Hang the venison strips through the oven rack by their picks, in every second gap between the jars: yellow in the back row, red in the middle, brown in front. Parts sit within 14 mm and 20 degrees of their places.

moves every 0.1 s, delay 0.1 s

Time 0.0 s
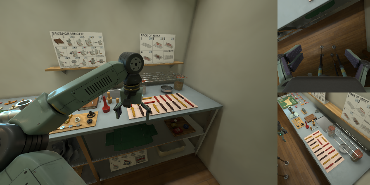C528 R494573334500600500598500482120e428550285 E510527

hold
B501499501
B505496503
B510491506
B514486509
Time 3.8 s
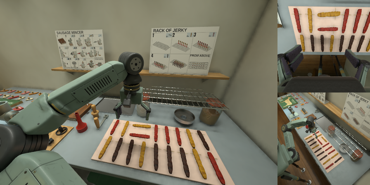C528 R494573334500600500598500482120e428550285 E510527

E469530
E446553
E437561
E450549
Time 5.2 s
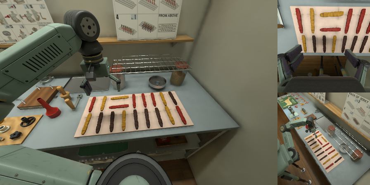C544 R460571331500600500600500510116e415544260 E494543

R452538500500501501460e491522476
R454542500500501501460e491525480
R461543500500501501460e496513480
R468543500501501501460e498509482
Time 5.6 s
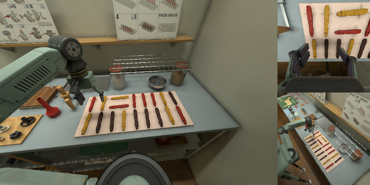C544 R440587331500600499600500508083e411551250 E494543

R478535500501501501464
R488523500
R495512500
R498505500
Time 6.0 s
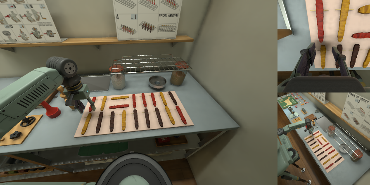C544 R430602331500600500600500507047e410556245 E494543

hold
hold
hold
R501509501
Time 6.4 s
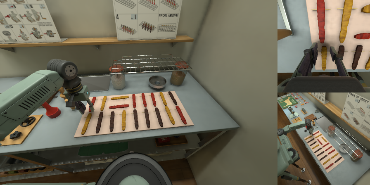C544 R429603331500600500600500507038e410557244 E494543

R501519501
R500519501
R500514500
hold
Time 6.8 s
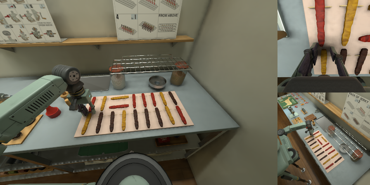C544 R429610332500600500600500507038e409560244 E494543

R500503500
hold
hold
R500503500500500500473
hold
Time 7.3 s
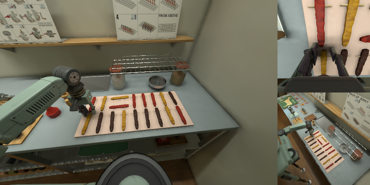C544 R429610332500600500600500507038e409561244 E494543

hold
hold
hold
hold
